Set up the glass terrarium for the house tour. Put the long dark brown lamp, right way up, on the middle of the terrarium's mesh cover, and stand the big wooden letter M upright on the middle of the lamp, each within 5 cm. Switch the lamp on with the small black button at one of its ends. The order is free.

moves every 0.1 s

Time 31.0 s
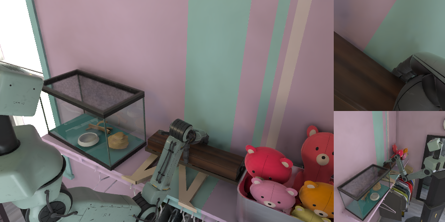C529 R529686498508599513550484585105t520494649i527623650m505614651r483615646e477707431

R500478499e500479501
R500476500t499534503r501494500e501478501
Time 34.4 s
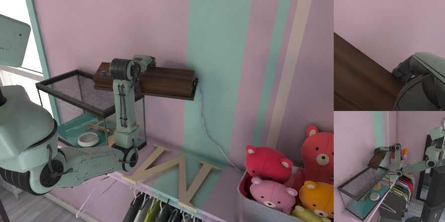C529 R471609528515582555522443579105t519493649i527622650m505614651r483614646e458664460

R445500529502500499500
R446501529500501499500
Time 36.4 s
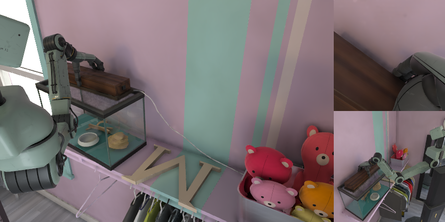C529 R403624564509598516552481583106t519494649i527624650m505614651r484615646e398642477

hold
hold
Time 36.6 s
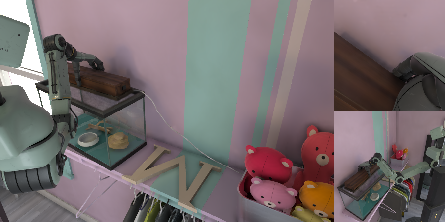C529 R403624564509598516552481583106t519494649i527624650m505614651r484615646e398642477

hold
hold
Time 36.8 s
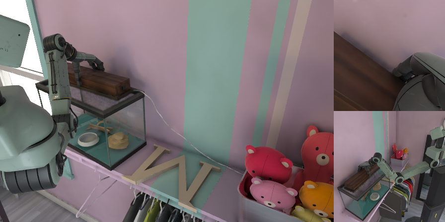C529 R403624564509598516552481583106t519494649i527624650m505614651r484615646e398642477

R501505501t499523503i500486504m500491500r500495500
R501503501t500506501i500496501m500497500r500499500
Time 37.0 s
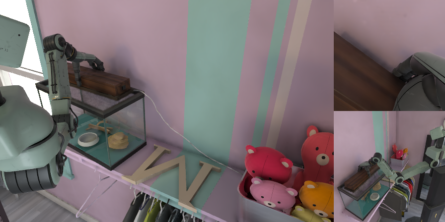C529 R403624564509598516552481583107t519493649i527625649m505614651r484615646e398642477

R501501501t500499500i500499500m500501500r500501500
R501499500i500499500
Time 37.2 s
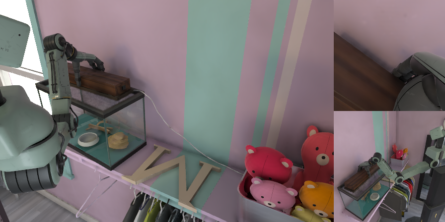C529 R403624564510598516552482584112t519488648i527625649m505614651r484615646e398641477

R502491498t500502501i500499500m500502500r500502500
R505481495t500504501i500501500r500502500
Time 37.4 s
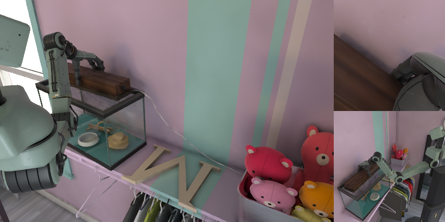C529 R404621564510598515552482584112t519488648i527622650m505615651r484616646e398640477

R508470490502499500500t500503501i500502500m500504500r500504500
R511466485506497500500t500499500m500507500r500507500
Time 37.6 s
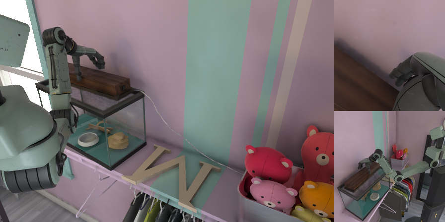C529 R405616563510598517551481584111t519490648i527624649m505617651r484618646e398637479

R514474479510494499500t500497499m500509499r500508500
R516485475512492499500
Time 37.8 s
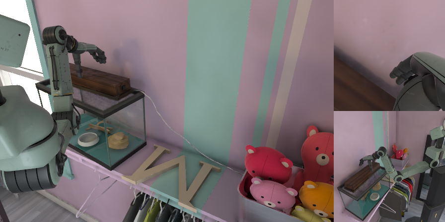C529 R408610558509596525547474584115t519489648i527626649m505623651r484624646e400639478

R517492474512492499500
R523495472512491499500t500499500
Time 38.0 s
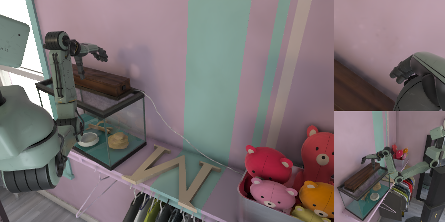C529 R413607552508592537540463584115t519488648i527626649m505625650r484626646e403645477

R530499469512490498500
R535503467511489499500
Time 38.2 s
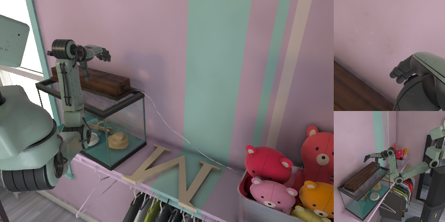C529 R419607545506588547533454583115t519487647i527626649m505626650r484626646e410653475

R541506466509488499500
R544508466508488499500
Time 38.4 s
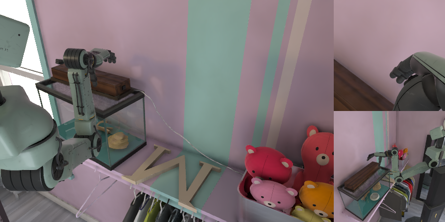C529 R428608538503585553525448582115t519487647i527626649m505626650r484626646e421659472

R544511468506489498500
R543513470504489498500
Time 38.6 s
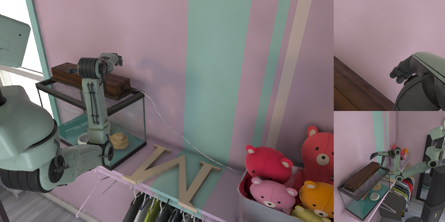C529 R438610531500582558517443581115t519487647i527626649m505626650r484626646e433665467

R541514473503488499500
R541515475503488499500
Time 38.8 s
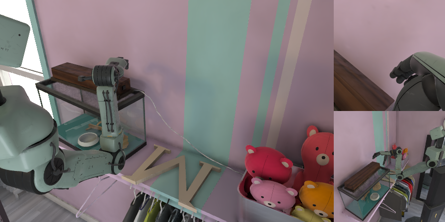C529 R446613526496580560509441580115t519487647i527626649m505626650r484626646e445670461

R542517476503488498500
R541522479502486498500
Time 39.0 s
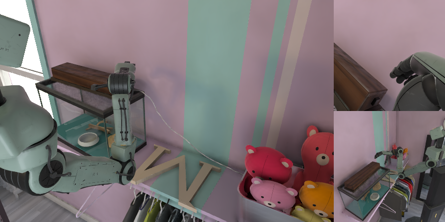C529 R455617521492579561500439579115t519487647i527626649m505626650r484626646e456674453

R539527482501483498500
R530531488501482498500
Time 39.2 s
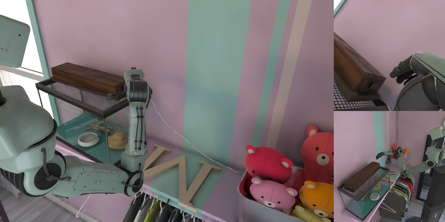C529 R461621518488579560491439578115t519487647i527626649m505626650r484626646e464678443

R519532494501482498500
R509528499500485498500
